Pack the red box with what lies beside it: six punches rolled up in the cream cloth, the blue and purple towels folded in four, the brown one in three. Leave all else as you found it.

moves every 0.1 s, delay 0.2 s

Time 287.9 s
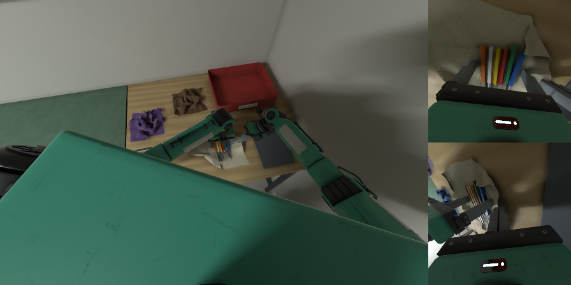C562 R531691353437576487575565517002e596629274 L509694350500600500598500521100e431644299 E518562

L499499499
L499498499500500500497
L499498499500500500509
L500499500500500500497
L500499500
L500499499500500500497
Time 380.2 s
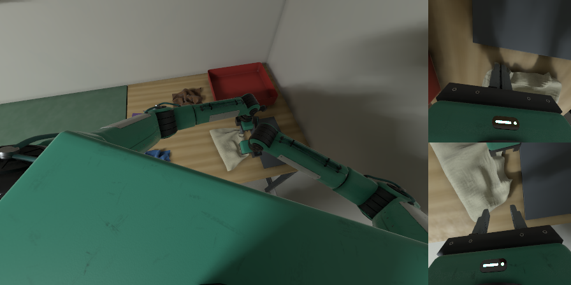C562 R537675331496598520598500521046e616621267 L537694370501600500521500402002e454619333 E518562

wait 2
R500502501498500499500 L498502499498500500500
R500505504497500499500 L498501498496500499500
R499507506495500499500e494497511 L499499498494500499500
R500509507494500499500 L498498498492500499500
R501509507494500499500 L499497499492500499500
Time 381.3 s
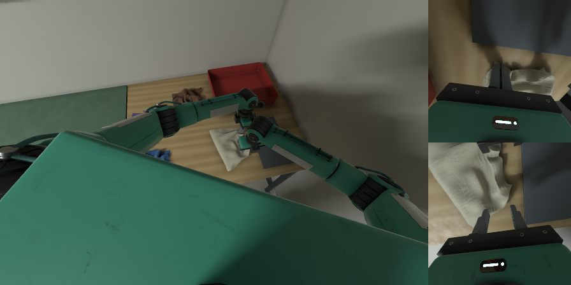C562 R538681336498600507598500521046e611621273 L537693370503599485521484403002e455618333 E518562

R500505504496500499500 L499497498495500499500
L500497498
R500500500
hold
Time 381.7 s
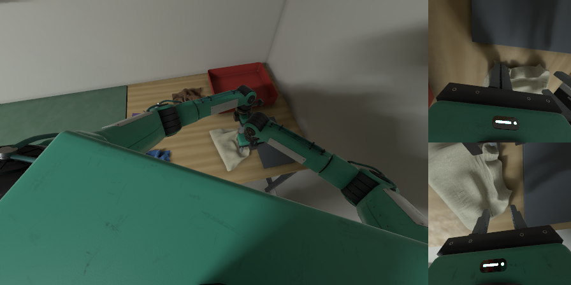C562 R538685338500600500598500521046e607621276 L537692369505597476520475405002e457617333 E518562

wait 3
L499500499
hold
hold
L499499500
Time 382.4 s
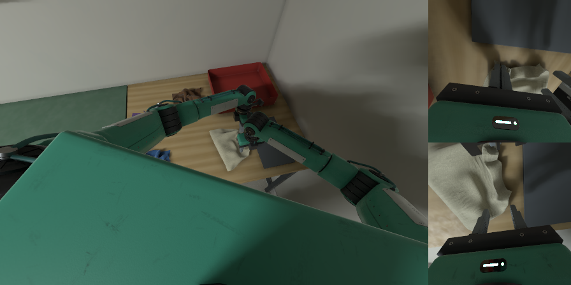C562 R538685338500600500598500521046e607621277 L537691369505597476520475405002e457617333 E518562

hold
hold
hold
R500504499
R501509499
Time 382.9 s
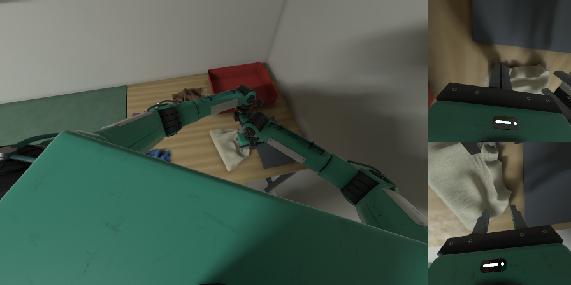C562 R538685338500600500598500521046e607621277 L536692370505597476521475405002e457617333 E518562

R501513499
R501514499
R501514499
R501511499
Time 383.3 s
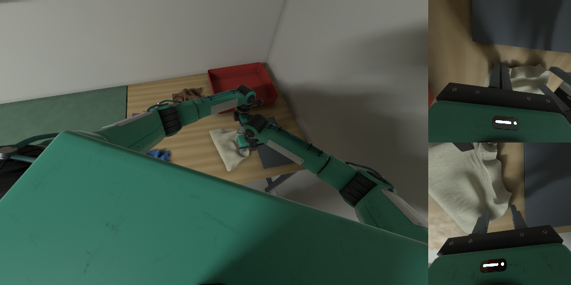C562 R538689338500600500598500521046e606622276 L536692370505597476520475405002e457617333 E518562

R500506499
hold
hold
hold
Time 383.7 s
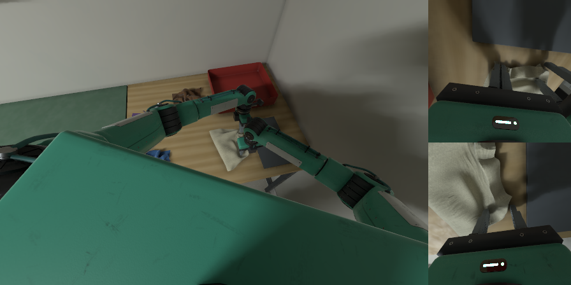C562 R539693338500600500598500521046e606623275 L537692370505597476520475405002e457617333 E518562

hold
R500501499
R500502499
R499502499
R499501499
R500502499
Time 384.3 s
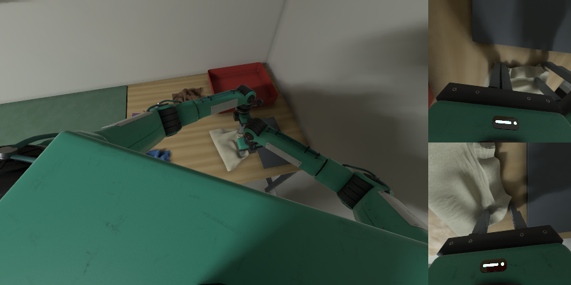C562 R539694338501600500598499521046e605623275 L536692370505597476520475405002e457617333 E518562

R500501499500500500491
hold
hold
R500500500
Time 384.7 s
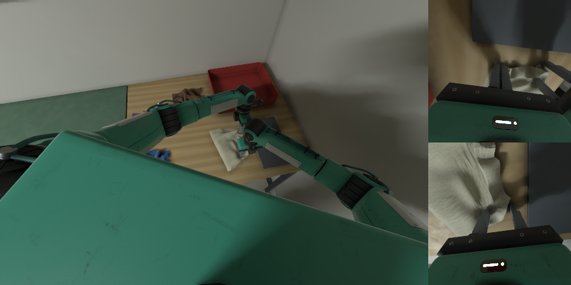C562 R539695338500600500598500521037e605624275 L537692370505597476520475405002e457617333 E518562

R500500500500500500491
hold
R500500499
R500501499
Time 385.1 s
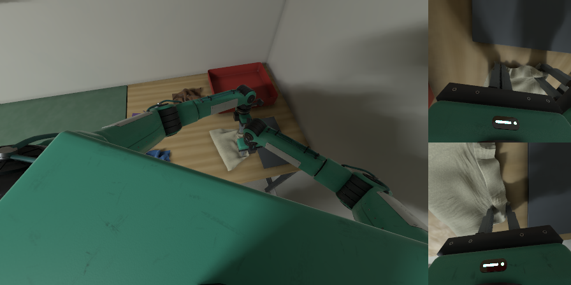C562 R539695338500600500598500521028e605624275 L537692370505597476520475405002e457617333 E518562

hold
R500502499
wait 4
R500501499
hold
R500502499
hold
hold
L499499499
R500501499
hold
R500502499
hold
hold
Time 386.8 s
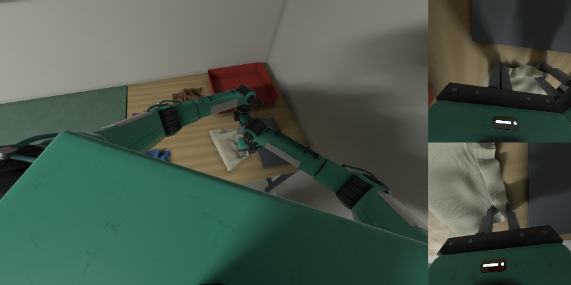C562 R539695338500600500598500521028e605624275 L536692370505597476520475405002e457617333 E518562

hold
hold
R500501499
hold
R500502499
hold
hold
hold
hold
hold
hold
R500501499
hold
R500502499
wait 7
R500501499
hold
R500502499
hold
hold
hold
hold
hold
R500501499500500500490
R500502499
hold
hold
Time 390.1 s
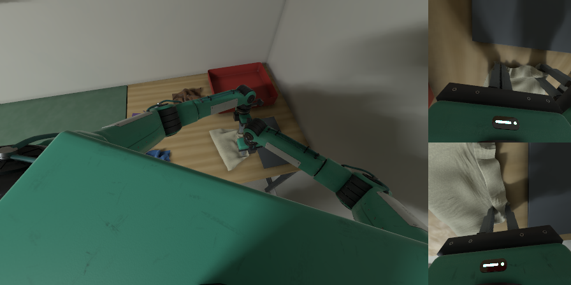C562 R539695338500600500598500521024e605624275 L536692370505597476520475405002e457617333 E518562

R501502499501500499491
hold
hold
hold
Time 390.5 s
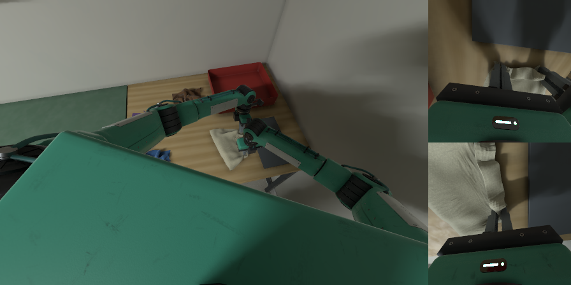C562 R539695338500600500598500521009e605624275 L536692370505597476520475405002e457617333 E518562

R501502499500500500495
hold
R501502498
hold
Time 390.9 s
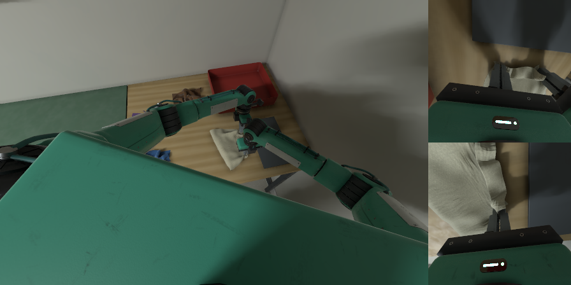C562 R539695338500600500598500521003e605624275 L536692370505597476520475405002e457617333 E518562

hold
R501502498500500499490
hold
hold
hold
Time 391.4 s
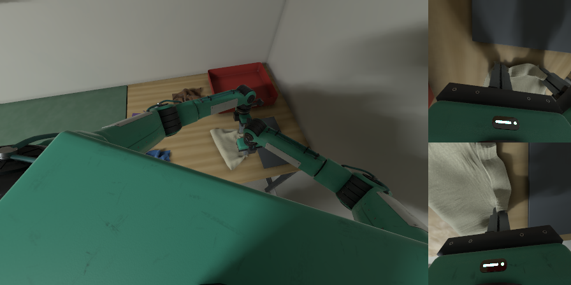C562 R539695338500600500598500521002e605624275 L536692370505597476520475405002e457617333 E518562

R500498498 L498495499
R499494498 L497490498
R497491498 L496487498500500499500
R496489498 L495486498
R496487498500500499500 L493485497500500499500
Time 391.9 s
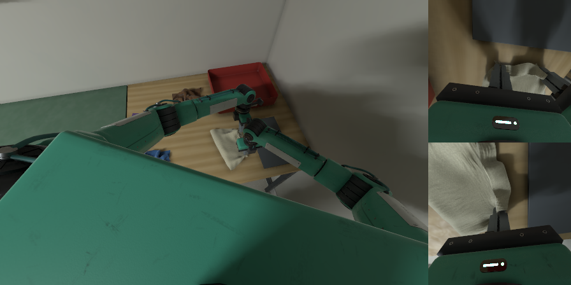C562 R539694338500600500598500521002e605624275 L536690369505597476520475405002e456617333 E518562

R495487498 L493484497500500499500
R493486498 L492484497500499498500
R493486498500500499500 L491483497
R492486497 L489483497500500499500
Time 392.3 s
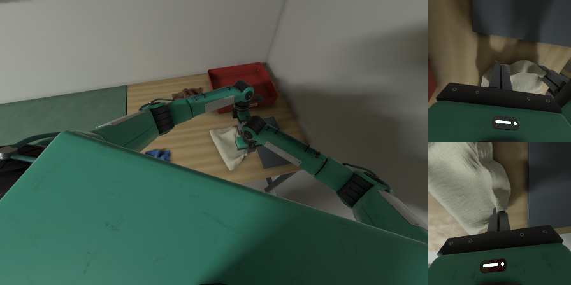C562 R537689337501600500598499521002e605623276 L533684369506597476520476405002e450617334 E518562

R491485496 L488482496501500499500
R491485497500500499500 L487483495
R489485497 L486483495500499499500
R488486496 L485483495500500498500
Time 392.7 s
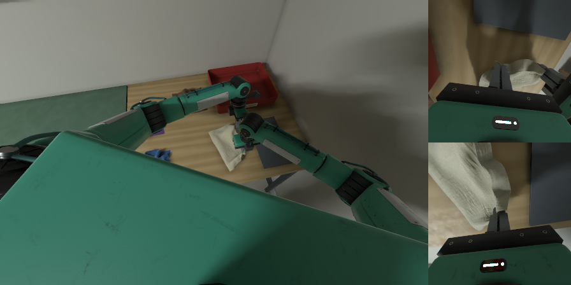C562 R534683336502600500598498521002e604622277 L529677368509597477520476405002e442616335 E518562

R487486496500500499500 L483484495500500498500
R486486495 L482484494500500498500e479495502
R486487495 L482485494
R485488495500500499500 L481486494500499499500
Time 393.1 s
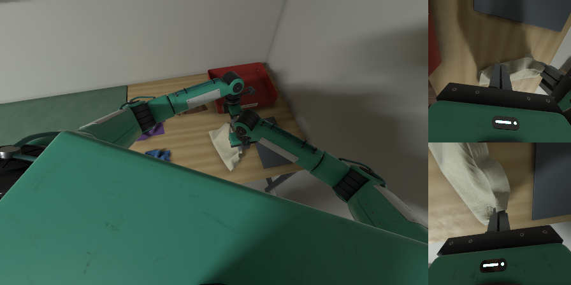C562 R529677335503600500598497521002e602622280 L523670366511597478520476405002e433616335 E518562

R484489495 L481487493500499498500
R483490494 L480488493
R483490494500500499500 L479489493500500499500
R483492494 L478491493500500499500
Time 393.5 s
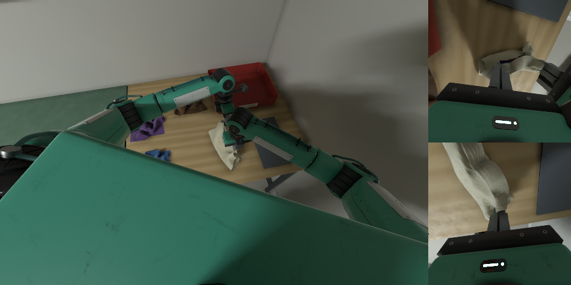C562 R522672334504600500598496521002e598622282 L515664364514597478521476405002e423614334 E518562

R483493495e488498508 L478492493500500498500
R483494494501500499500 L478493492
R483495494 L479494492500499499500
R483497494 L480496493500499499500
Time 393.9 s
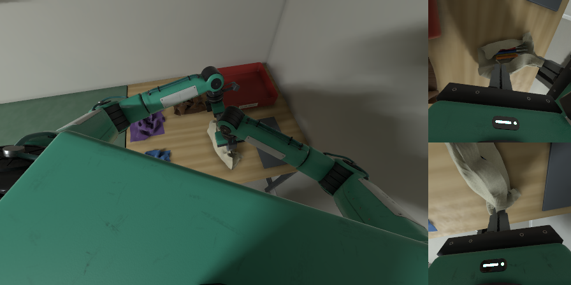C562 R515669332505600500598495521002e592622285 L505661361516596479520476405002e413613332 E518562

R483498495500500499500 L480497493500500498500
R484499495 L480499493
R484500494 L481501493500500499500
R486502494 L482502494
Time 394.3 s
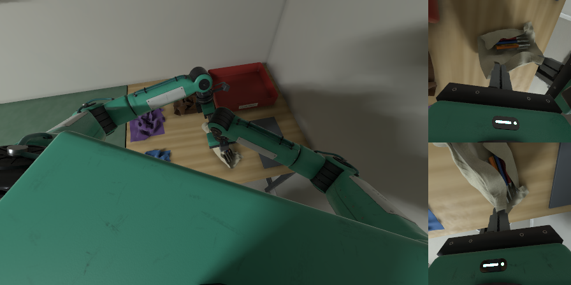C562 R508668330507600501597493521002e586622287 L496659358518596479520476405002e403612328 E518562

R487503494 L483503494500499499500
R488503495500500499500 L484503494
R488503496 L485504494501500499500
R489504496 L486505495501500499500
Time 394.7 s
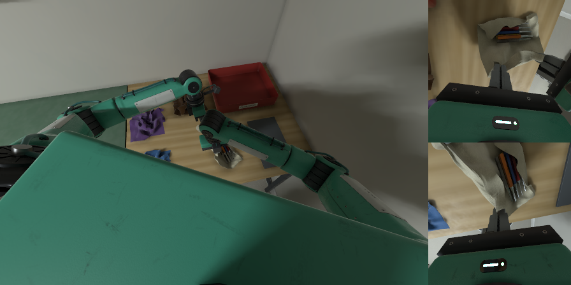C562 R501669328507600501597493521002e581623288 L488660356520596479520475405002e395611324 E518562

R490505496501500500500 L487505495500500499500
R491505496 L489505495500500499500
R493504496 L491504496
R497503497 L495503497
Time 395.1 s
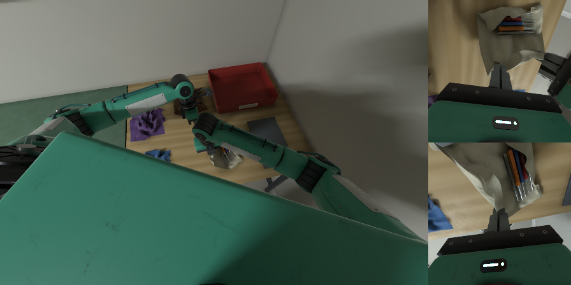C562 R497671326508600501597492521002e577624288 L483662354521596480520476405002e389610321 E518562

hold
R501499499
hold
R500499499
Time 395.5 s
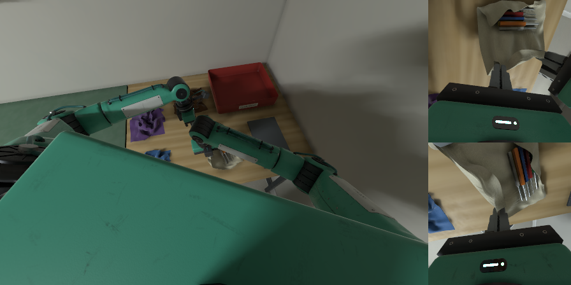C562 R494672326508600502597491521002e575625288 L480664353522596480520476405002e386609319 E518562

R500499499500500499500
hold
L501498499
hold
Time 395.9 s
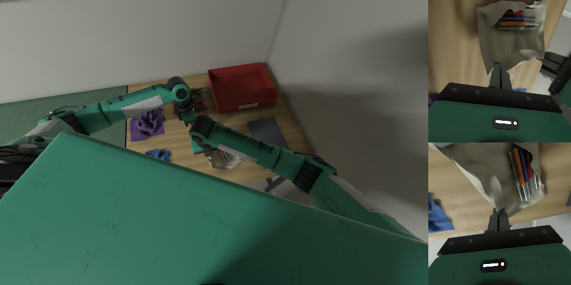C562 R494672326509600501597491521002e575625288 L480664353522596480520476405002e386609319 E518562

hold
hold
R498501498 L498501498500500499500
R495502498500500499500 L494502498501499498500
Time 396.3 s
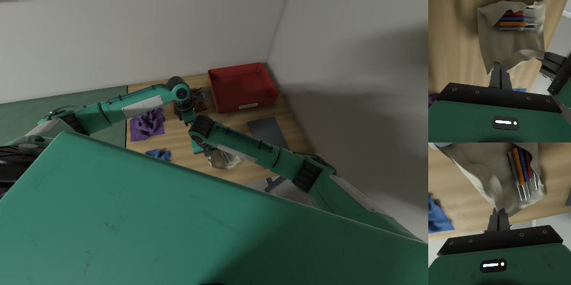C562 R494672326509600501597491521002e574625288 L480664354522596480520476405002e386609319 E518562

R493503497 L492503498501499498500
R493503497501500499500 L491504498501499498500
R493505497501500498500 L491505498501499497500
R493505498 L491506498501500497500
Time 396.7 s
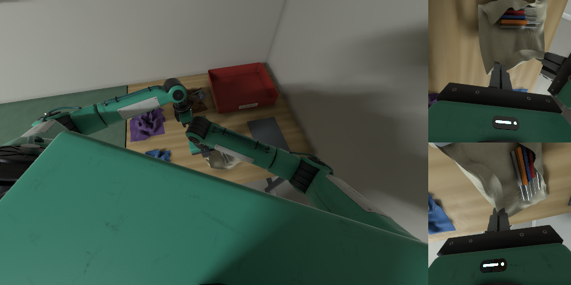C562 R492674325510599501597490521002e572625288 L477665353524595481520476405002e384608317 E518562

R492506498501500498500 L490507498501500497500
R492507499501501498500 L490508499501499497500
R491508499501500498500 L491509498501499497500
R492508499500500498500 L491510499502499497500
